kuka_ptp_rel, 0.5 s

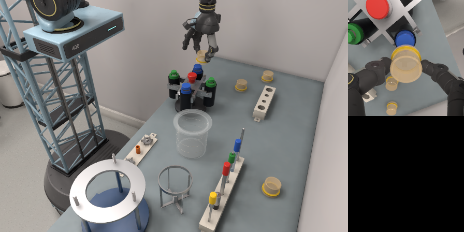R joints -15 28 15 118 -11 35 -112, 556 260 215, -1 0 -100, -87 50 1, 40, tips 0 -33 175, 30 96 176, 0 31 177, -30 94 176. Torso joints 607. Base. Camera 977 -676 746, -39 65 -65, 86 51 0

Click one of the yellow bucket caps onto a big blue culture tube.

PTP_REL {A1 0.53, A2 -0.13, A3 -0.43, A4 1.21, A5 -0.63, A6 -0.09, A7 -0.24}
GRIP(25.6)
SET_thumb({thumb_x 0.0, thumb_y 2.0, thumb_z -0.5})
SET_middle({middle_x 0.0, middle_y -4.7, middle_z -2.4})
